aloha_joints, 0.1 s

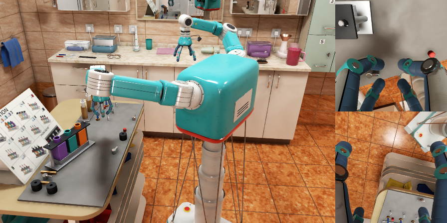R joints 86 77 -54 112 -69 105 149, 390 -299 320, 0 0 -100, 0 100 0, 126, tips 0 -73 123, 72 0 123, 0 72 123, -72 0 123. L joints 92 71 -92 100 -78 77 8, 470 320 170, -1 1 -100, 80 -61 -1, 30, tips 0 22 122, 22 0 122, 0 -22 122, -22 0 122. Torso joints 494. Base. Camera -556 1188 868, 52 -72 -47, -81 -59 0
[1.604, 1.236, -1.602, 1.750, -1.354, 1.348, 0.142, 0.24, 0.000, 0.022, 0.122, 0.022, 0.000, 0.122, 0.000, -0.022, 0.122, -0.022, 0.000, 0.122, 1.499, 1.337, -0.951, 1.958, -1.210, 1.840, 2.600, 1.00, 0.000, -0.073, 0.123, 0.072, 0.000, 0.123, 0.000, 0.072, 0.123, -0.072, 0.000, 0.123, 0.494, 0.000, 0.000, 0.000]

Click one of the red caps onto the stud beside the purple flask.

[1.615, 1.124, -1.601, 1.802, -1.378, 1.320, 0.306, 0.05, 0.000, 0.015, 0.119, 0.012, 0.000, 0.118, 0.000, -0.011, 0.118, -0.013, 0.000, 0.118, 1.499, 1.337, -0.951, 1.957, -1.209, 1.840, 2.600, 1.00, 0.000, -0.073, 0.123, 0.072, 0.000, 0.123, 0.000, 0.072, 0.123, -0.072, 0.000, 0.123, 0.494, 0.000, 0.000, 0.000]
